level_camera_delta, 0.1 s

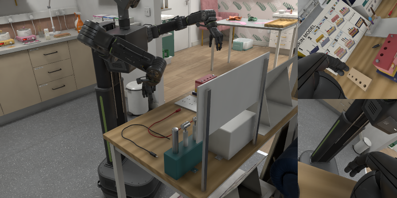R -34 502 1057, 0 100 0, -34 0 94, 64, tips 13 1 104, 20 77 105, 6 78 105, -8 34 55, -18 33 50. L 375 405 1528, 0 100 0, -35 0 93, 77, tips 13 5 105, 20 -84 106, 5 -84 106, -8 -34 55, -18 -33 50. Base. Camera 1495, -3 43 90, 100 6 0

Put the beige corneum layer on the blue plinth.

R500499502500500500499t500500500i500500500m500500500l501500500 L500500502500500500501t500501500m500500500r500500500l500500500 B481461461
